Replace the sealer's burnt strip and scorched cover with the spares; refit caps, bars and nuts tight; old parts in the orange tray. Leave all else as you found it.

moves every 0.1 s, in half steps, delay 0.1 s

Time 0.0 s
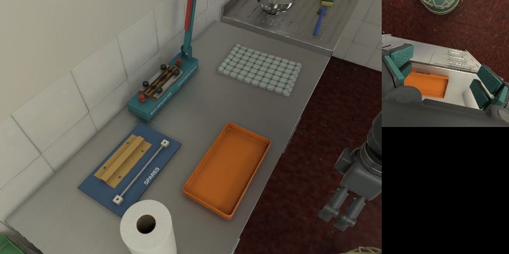C553 R577640311500600500438500422112e678577376

hold
R500496500
R500486500e500488500
R500474500e500472500
R500462500e500460500
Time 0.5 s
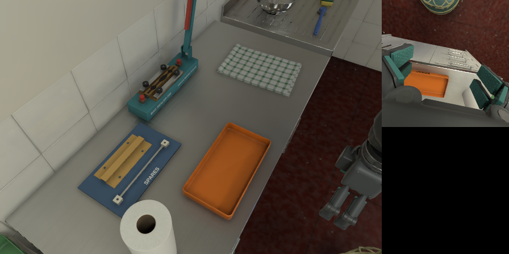C553 R577638311500600500438500422112e678576376

R501454497e501458497
R499450498e501458497
R500452500e502458499
R500456500e500458500
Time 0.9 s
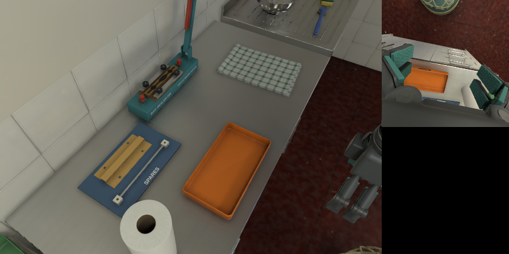C553 R577626311499600500438500422112e678565375

R500460500e500458500
R500460500e500458500
R502458499e500458500
R502458499e500458500
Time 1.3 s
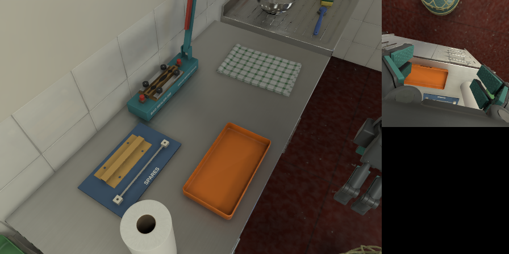C553 R577618311500600500438500422112e678558375

R500460500e500458500
R500460500e500458500
R499458498e500458500
R500460500e498460501
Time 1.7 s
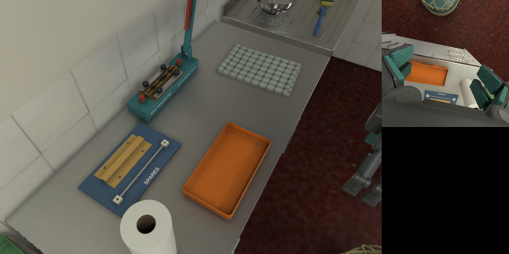C553 R577608311500600500438500422112e678547375

R500462500e498460501
R500464500e498460501
R500470500e497460502
R502484499e498476501
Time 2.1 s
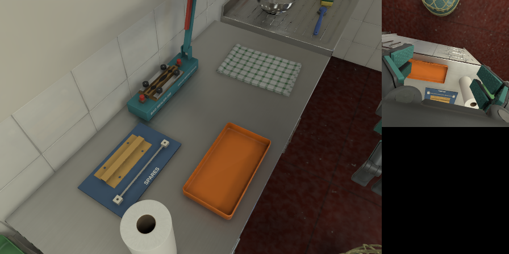C553 R577601311500600500438500422112e678540375

Re500492500
hold
hold
R499498498
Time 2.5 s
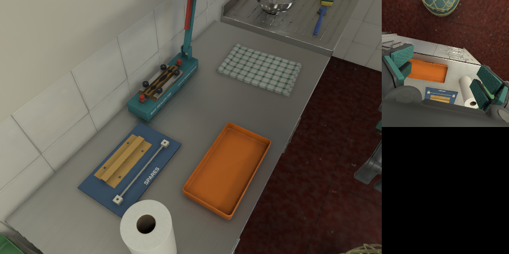C553 R577600311500600500438500422112e678537376

hold
B502500502
B510500509
B522500520
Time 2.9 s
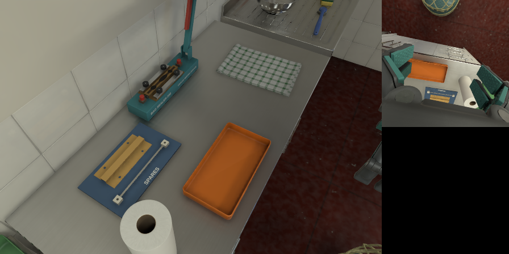C553 R577600310499600501438500422112e677537376

B535501531
B545502541
R493502500 B553502548
B559503551
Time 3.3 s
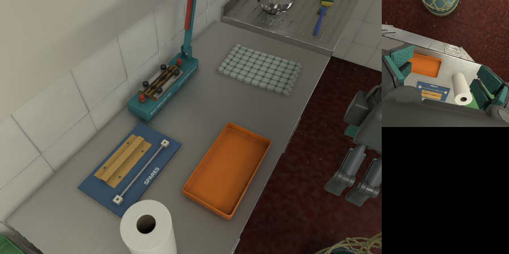C553 R560600307499600500446500416112e658537381

R501498497 B564503556
B564503556
B562503555
B559503552
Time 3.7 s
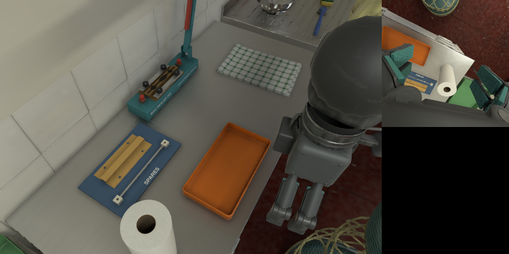C553 R534600297500600500461500408112e619537386

B552502545
B542502536
B531501527
B518501515
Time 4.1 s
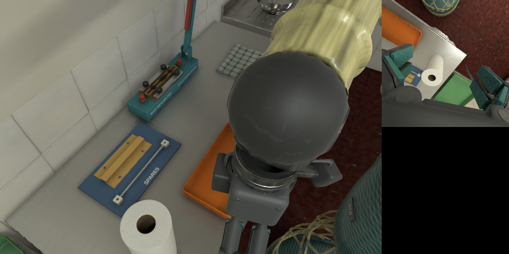C553 R516600286500600500474500404112e586537385

R507496500 B507501506
hold
hold
R500500500
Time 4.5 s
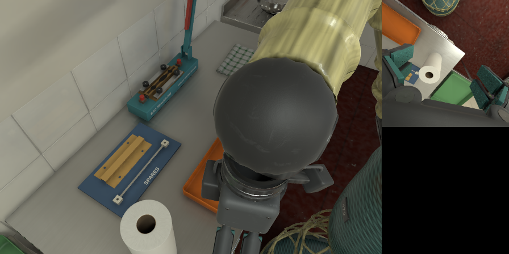C553 R514600285499600500475500403112e580537385

hold
hold
hold
R500500500 B500500500
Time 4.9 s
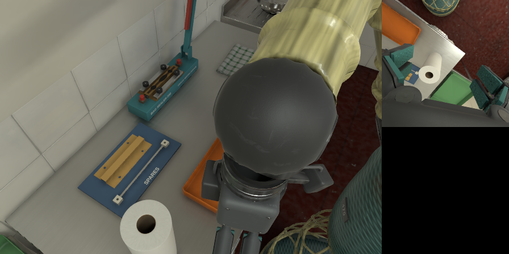C553 R514600285499600500475500403112e580537385

R495504503
R484508512499502498500
R471514526499504498500e498504508
R458520539497504499500e499502510
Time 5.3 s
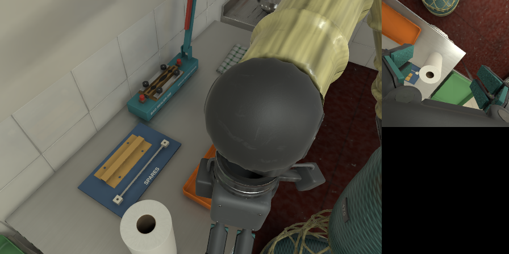C553 R512601286500600500474500403112e579538386

R448528549496506498500e496506516
R438536564496508498500e492508521
R426546580496510498500e491510524
R421550595496510498500e490512527
